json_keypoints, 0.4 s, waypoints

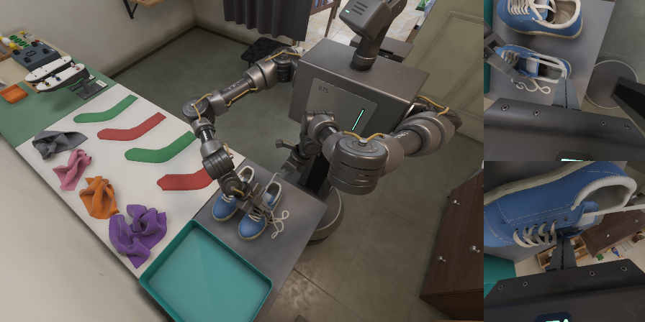R 473 -22 101, -29 59 -75, -95 -9 29, 1. L 332 -52 140, 27 -23 -93, -96 -8 -26, 0. Base. Camera 767 147 920, -41 -39 -83, -65 76 -4
{"right": {"points": [507.4, -93.6, 191.4, 483.1, -21.5, 97.9, 462.7, -23.5, 104.1]}, "left": {"points": [299.3, -23.9, 251.7, 322.1, -52.9, 137.0, 341.6, -51.2, 142.3]}, "base": [0.0, 0.0, 0.000]}

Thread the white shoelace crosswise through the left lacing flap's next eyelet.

{"right": {"points": [507.9, -95.0, 190.0, 488.8, -22.4, 95.0, 457.9, -25.5, 104.4]}, "left": {"points": [299.3, -23.9, 251.7, 322.0, -53.0, 137.0, 341.7, -51.3, 142.3]}}
